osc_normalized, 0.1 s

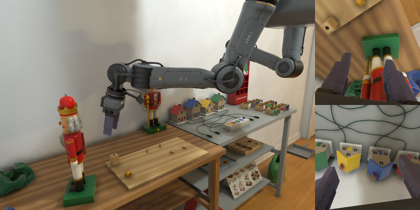R 398 -299 308, 27 -8 -96, -4 99 -9, 94. L 464 571 237, 22 14 -97, -52 86 0, 50. Base. Camera -140 1022 520, 62 -74 -27, -78 -63 -5

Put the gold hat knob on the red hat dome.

[0.000, 0.000, 0.000, 0.000, 0.000, 0.000, -1.00, -0.028, -0.049, -0.133, -0.006, 0.019, -0.117, -0.07, 0.000, 0.000, 0.000]
